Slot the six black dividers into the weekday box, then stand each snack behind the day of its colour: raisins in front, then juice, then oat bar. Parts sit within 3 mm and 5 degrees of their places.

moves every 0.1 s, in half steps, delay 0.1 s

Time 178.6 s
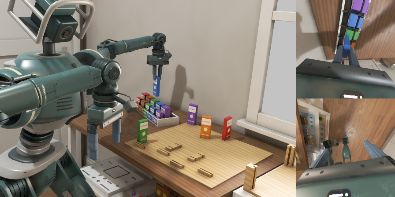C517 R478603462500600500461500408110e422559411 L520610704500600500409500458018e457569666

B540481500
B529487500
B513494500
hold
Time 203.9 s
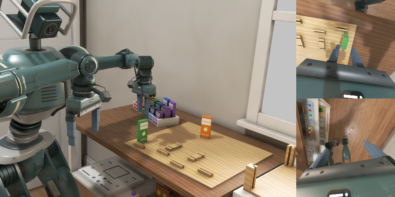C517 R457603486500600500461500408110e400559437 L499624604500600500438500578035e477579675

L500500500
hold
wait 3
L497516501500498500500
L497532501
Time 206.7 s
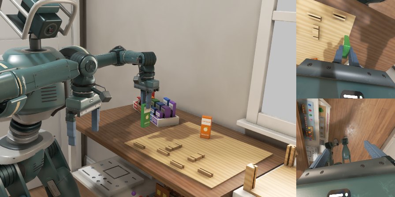C517 R457603486500600501461500408110e400559437 L503620622500600500423500564018e461576685

L522478591502464501500
L522478591502464501500
L523476589501464498500
L522476591501462498500
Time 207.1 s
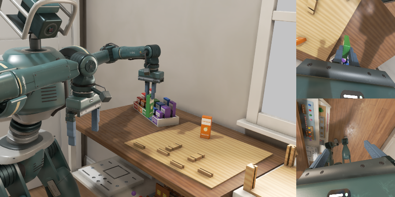C517 R457603486500600501461500408110e400559437 L508615642500600500408500540018e450575690

L522478591502462501500
L525478590502464501500e485502505
L525478590500464500500e490506503
L523476589500464500500
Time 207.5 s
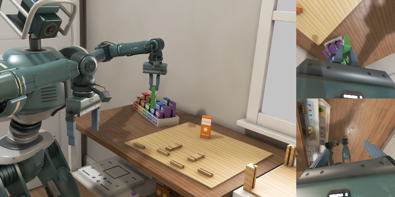C517 R457603486500600501461500408110e400559437 L513610661500600500401500514018e447575691

L521476590502464501500
L523476589502464501500
L525478590501464498500
L523478589501464498500
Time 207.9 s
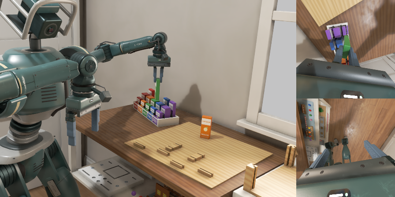C517 R457603486500600501461500408110e400559437 L518605681500600500401499486018e448574690

L522480587500462500500
L521488582502466501500
L521514571502476501500
L517542559503488499500
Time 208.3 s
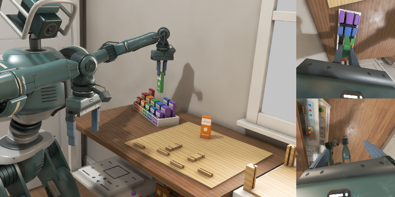C517 R457603486500600501461500408110e400559437 L522602697500600499407500464018e453574689

L511566536503496499500
L505576515
L502570501500500500500
L501552498
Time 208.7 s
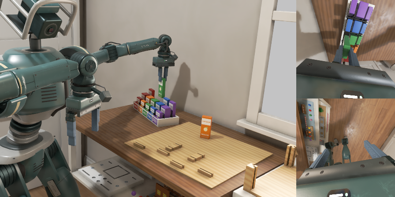C517 R457603486500600501461500408110e400559437 L524614706500600500409500458018e453574689

L500528500
L500508500
hold
hold
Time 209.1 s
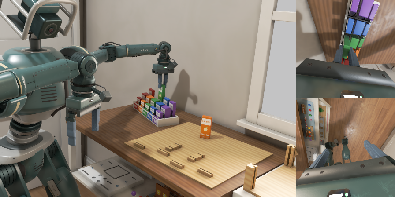C517 R457603486500600500461500408110e400559437 L524621705500600500409500458018e452574689

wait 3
L500520500
L499540502
L497554501e497506503
L500556500e497510503
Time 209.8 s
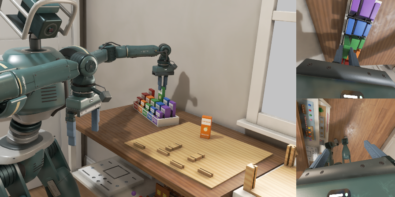C517 R457603486500600500461500408110e400559437 L524627706500600500409500458018e451574689

L501546498e500506500
L501532498
L500516500
L500504500
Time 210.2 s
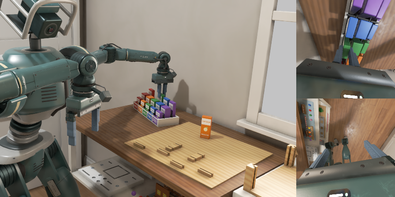C517 R457603486500600500461500408110e400559437 L524636705500600500409500458018e451575689

hold
hold
L500500500500500500511
hold
hold
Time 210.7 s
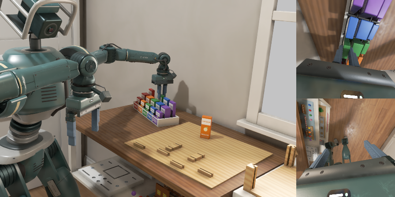C517 R457603486500600500461500408110e400559437 L524636705500600500409500458024e451575689

hold
hold
hold
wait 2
L501474496
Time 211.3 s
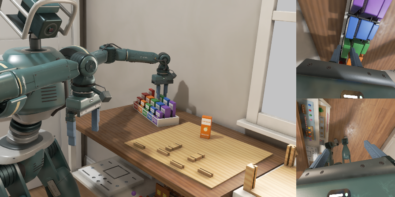C517 R457603486500600500461500408110e400559437 L524636706500600500409500458029e451575689

L506448489500500500506
L517436472500498500500
L529442449500494500500
L543460428500484500500
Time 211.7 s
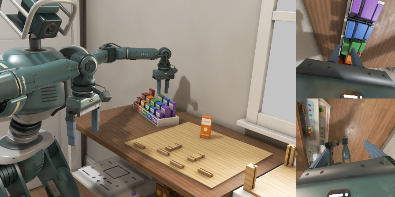C517 R457603486500600500461500408110e400559437 L527626701500600500410500457035e454575688

L552480415500476500500
L556494410500474500500
L557500408500474500500
L557504408500474500500
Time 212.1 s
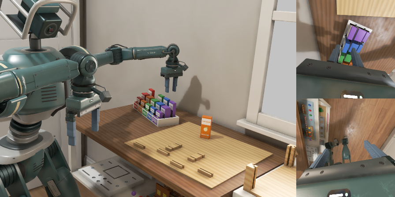C517 R457603486500600500461500408110e400559437 L538622683500600500418500443035e465577683

L557504408500474500500
L555504407500474500500
L555502407500474500500
L557502408500474500500e560500445
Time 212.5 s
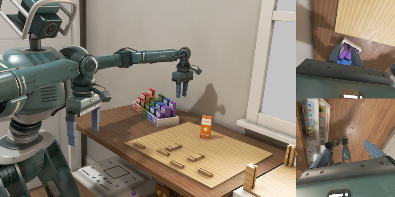C517 R457603486500600500461500408110e400559437 L549623663500600500431500428035e478579674

L557502408498474499500
L557502408499476497500
L555504407501476498500
L554504409500474500500
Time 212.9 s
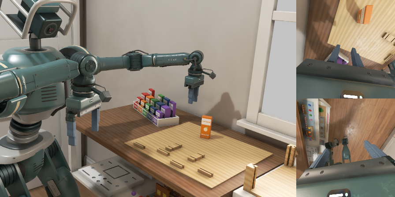C517 R457603486500600500461500408110e400559437 L560623646500600500444500417035e488579663

L553504413500476500500
L542502430500484500500
L528500451
L514500478501498498500
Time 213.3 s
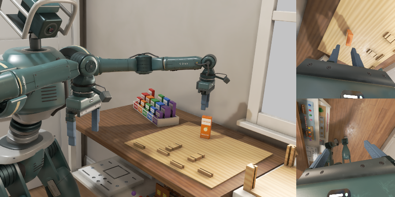C517 R457603486500600500461500408110e400559437 L572624627499600500458500409035e500578642

L505500493
hold
hold
hold
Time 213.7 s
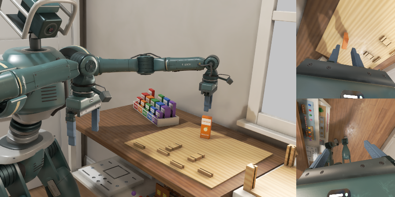C517 R457603486500600500461500408110e400559437 L573624625500600500459500409035e500578641

hold
hold
L502516501500498500500
L502532501500496500500
L502542501499496502500
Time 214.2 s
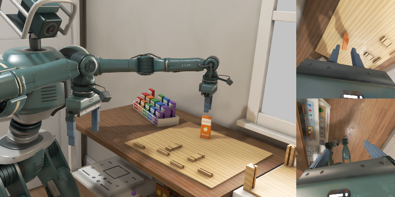C517 R457603486500600501461500408110e400559437 L573627625500600500460500408035e500579641

L504542501500496500500
L502538501
L500532500
L500518500
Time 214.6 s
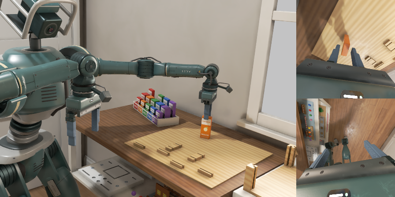C517 R457603486500600500461500408110e400559437 L573635625500600500462500408035e500583641

hold
hold
L500498500500500500482
hold
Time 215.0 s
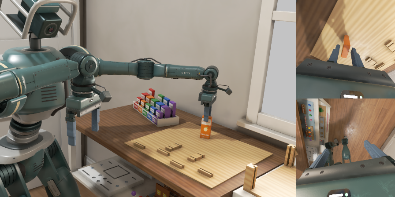C517 R457603486500600501461500408110e400559437 L573636625500600500462500408035e500583641

hold
hold
hold
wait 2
Le501482503
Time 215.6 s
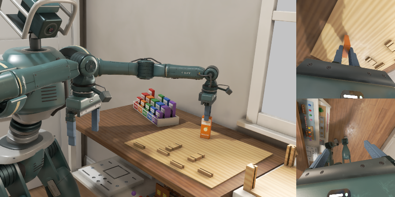C517 R457603486500600500461500408110e400559437 L573636625500600500462500408018e500583641

hold
Le501478503
Le502476501
Le501474496
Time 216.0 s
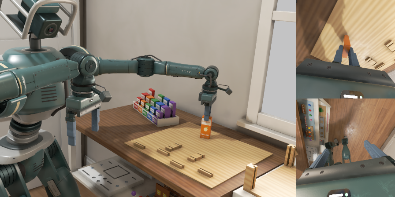C517 R457603486500600500461500408110e400559437 L573636625500600500462500408018e500578641

Le500476494
Le502474494
Re499500502 L503498499e501464492
Le502456488
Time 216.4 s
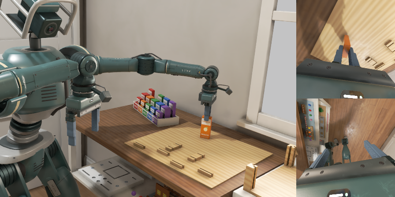C517 R457603486500600500461500408110e400559437 L573636625500600500462500408019e500577641

Le500462489
L501490503
L497468501500500500497
L498444499499500497496
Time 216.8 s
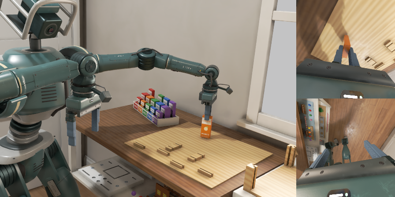C517 R457603486500600500461500408110e400559437 L573633625500600500462500408018e500569640

L509440493494502494508
L519452483485504488500
L527468478476504483500
L532480477471504479500
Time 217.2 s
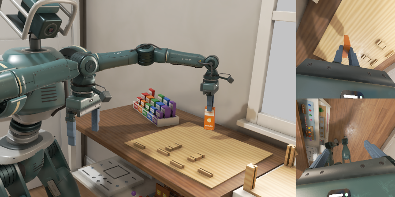C517 R457603486500600501461500408110e400559437 L576623622506600492460496408018e499566641

L534486476470504478500
L534486476470504478500
L535482479470502476500
L538474482471500475500
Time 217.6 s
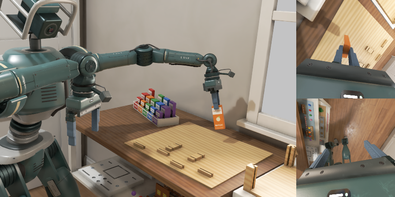C517 R457603486500600501461500408110e400559437 L583620617521593470456482412018e498568646

L538468484471498475500
L538466488472496473500
L537462492472496473500
L537458498473496473500
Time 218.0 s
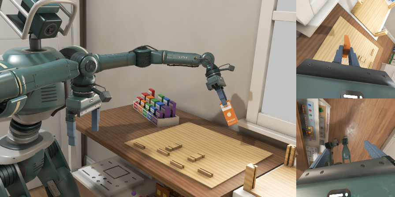C517 R457603486500600501461500408110e400559437 L591613614539579453453473416018e496570650

L537454503473492473500
L535452508473490473500
L534448517475488474500
L534446523475486474500e489502517
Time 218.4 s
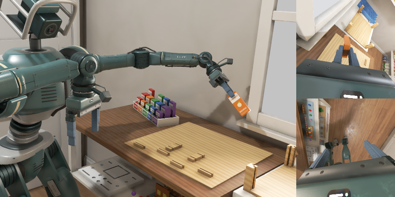C517 R457603486500600500461500408110e400559437 L600601616558557441452466419018e494573655

L533444527475484474500
L530444530475484474500
L529444538477482475500
L528444546479480475500
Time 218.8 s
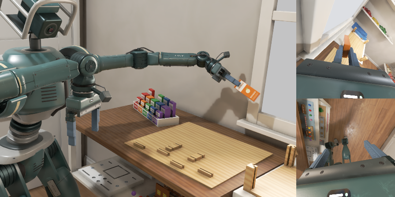C517 R457603486500600500461500408110e400559437 L607589623574534441455460420018e492575658

L523444553478478477500
L519444558478476477500
L518444562478476477500
L517448566480476480500
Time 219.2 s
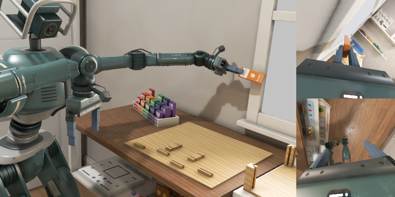C517 R457603486500600500461500408110e400559437 L612577635587512452461455420019e489577662

L514452573481474482500
L511456587481468482508
L507462594480466484500
L503464597479464486508
